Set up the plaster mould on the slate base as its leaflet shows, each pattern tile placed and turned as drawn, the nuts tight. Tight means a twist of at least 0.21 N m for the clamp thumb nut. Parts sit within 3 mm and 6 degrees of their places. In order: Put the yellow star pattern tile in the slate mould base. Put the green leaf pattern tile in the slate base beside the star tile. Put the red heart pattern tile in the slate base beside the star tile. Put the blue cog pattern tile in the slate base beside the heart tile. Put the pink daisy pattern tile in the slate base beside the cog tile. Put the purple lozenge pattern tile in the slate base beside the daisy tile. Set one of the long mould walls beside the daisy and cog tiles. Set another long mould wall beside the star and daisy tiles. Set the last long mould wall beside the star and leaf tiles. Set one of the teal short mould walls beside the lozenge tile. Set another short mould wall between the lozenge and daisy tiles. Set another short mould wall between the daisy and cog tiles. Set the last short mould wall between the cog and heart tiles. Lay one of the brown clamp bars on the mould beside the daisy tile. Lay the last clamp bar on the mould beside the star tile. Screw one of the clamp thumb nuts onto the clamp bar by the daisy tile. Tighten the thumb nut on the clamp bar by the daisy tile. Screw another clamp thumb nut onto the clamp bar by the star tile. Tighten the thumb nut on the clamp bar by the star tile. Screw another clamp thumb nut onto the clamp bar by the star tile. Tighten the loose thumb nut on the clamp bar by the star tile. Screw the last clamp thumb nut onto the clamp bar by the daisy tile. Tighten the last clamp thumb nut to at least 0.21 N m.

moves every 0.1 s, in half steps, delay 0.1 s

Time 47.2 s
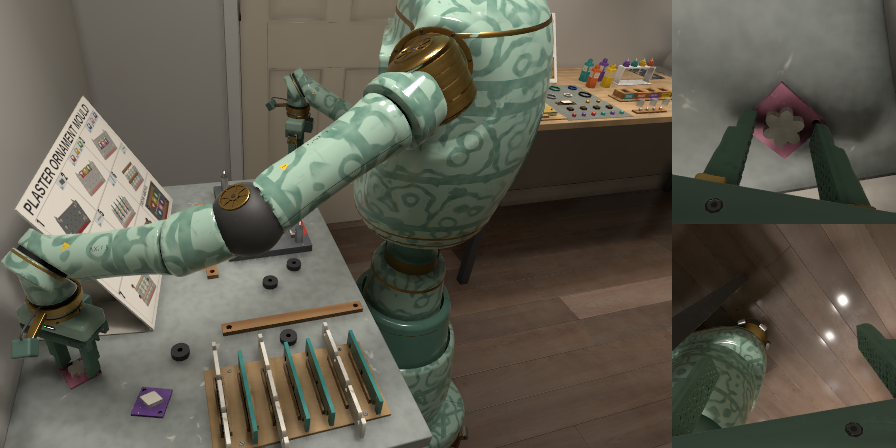C535 R482673584500600500516500599110e544631547 L407665378500600500404500528043e475587376

L500498500500500500468
hold
L500496500
L500484500
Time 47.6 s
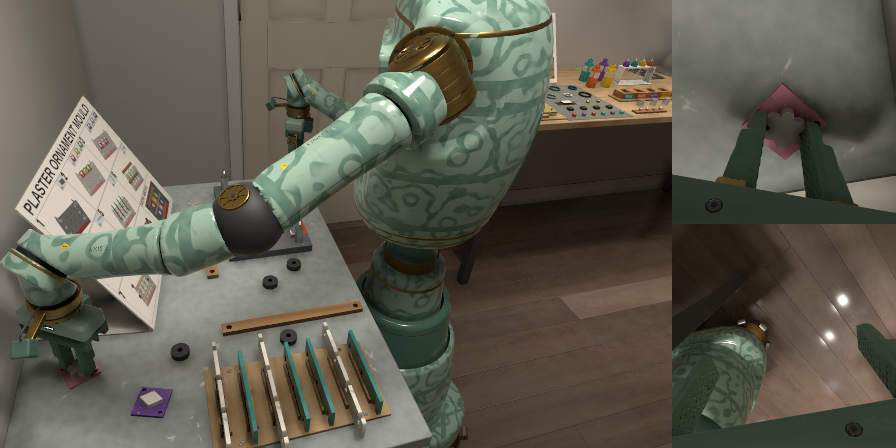C535 R482673584500600500516500599110e544631547 L406665378500600500404500528027e475587376

L502464501
L513436503
L528414506
L557416514
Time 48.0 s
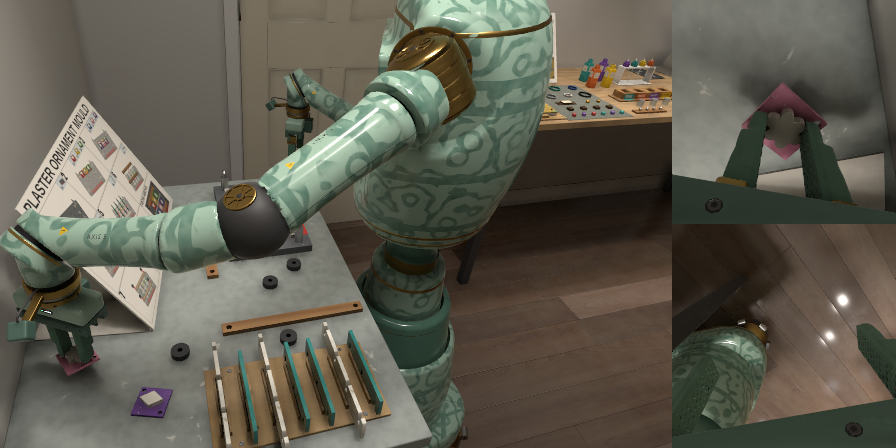C535 R482673584500600500516500599110e544631547 L408655378499600500404499528027e477584371

L586436523
L605466527e562460432
L611486532
L610498547
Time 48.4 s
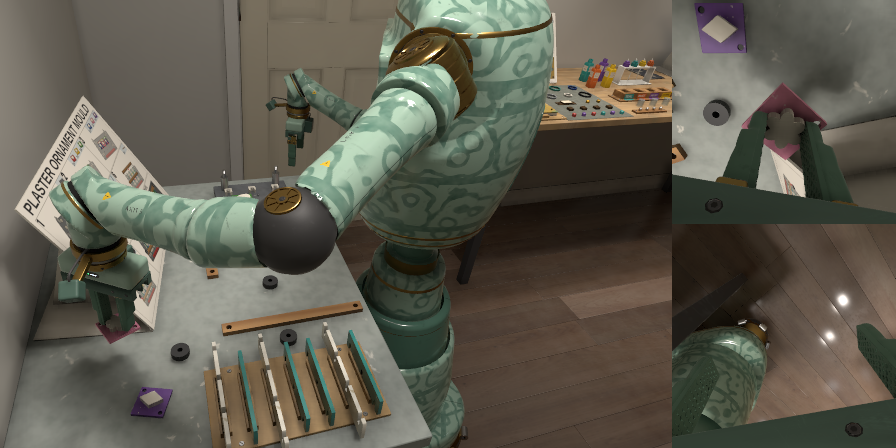C535 R482673583500600500516500599110e544631547 L426643383498600499404499528027e490575355

L601500562
L584500582
L566500598
L550502609
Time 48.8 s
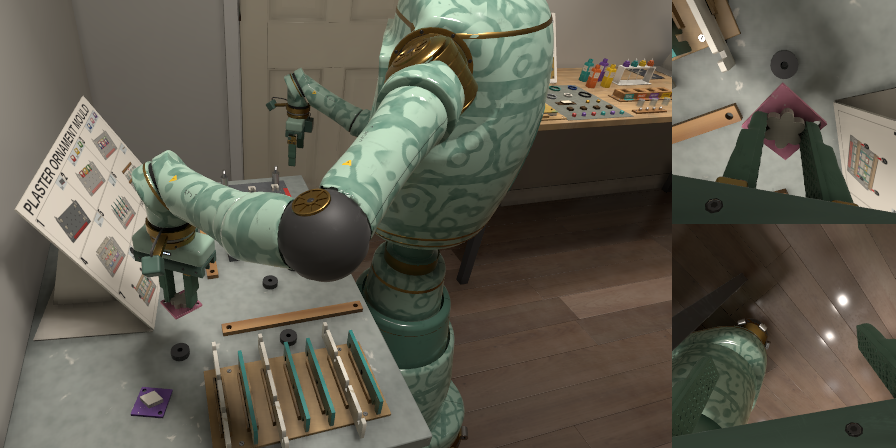C535 R482673584500600500516500599110e544631547 L446643398499600500404499528027e498572349

L538502612500502497500
L531500614500508497500
L531498614500514500500
L532498616502518501500
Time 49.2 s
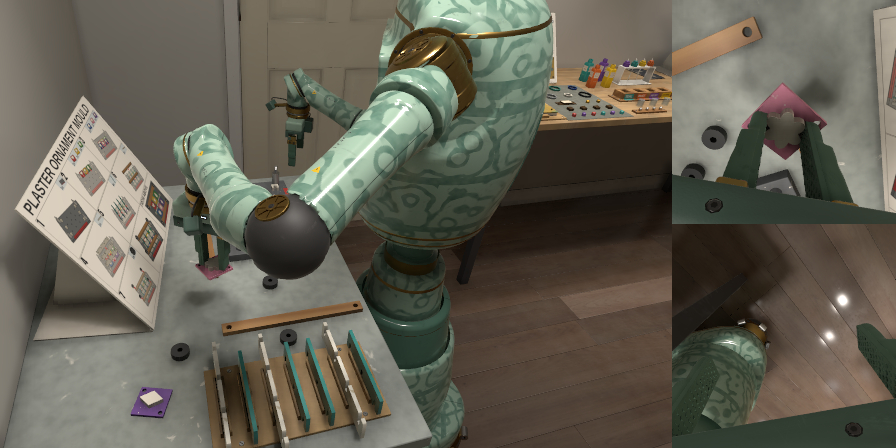C535 R482673584500600500516500599110e544631547 L454643423500600500405500531027e489579358

L531498614503520500500
L532500613501522498500
L531500612500522500500
L532500613500520500500
